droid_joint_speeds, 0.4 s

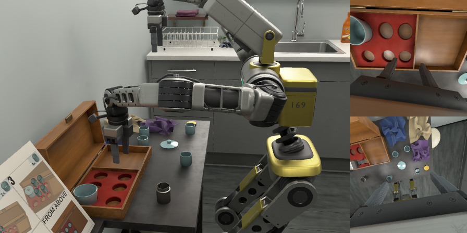R joints 148 22 -127 73 -38 100 -142, 439 -157 1181, 0 0 -100, 0 -100 0, 110. L joints 108 33 -118 84 107 -75 32, 513 193 881, 0 1 -100, -21 -98 -1, 59. Torso joints 336. Base. Camera 178 1212 1452, 13 -91 -38, -99 -13 -3

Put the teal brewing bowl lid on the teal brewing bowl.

[0.00, 0.00, 0.00, 0.00, 0.00, 0.00, 0.00, 0.00, 0.03, -0.30, 0.05, 0.28, 0.01, 0.10, 0.32, 0.51, 0.001, 0.000, 0.000, 0.000]
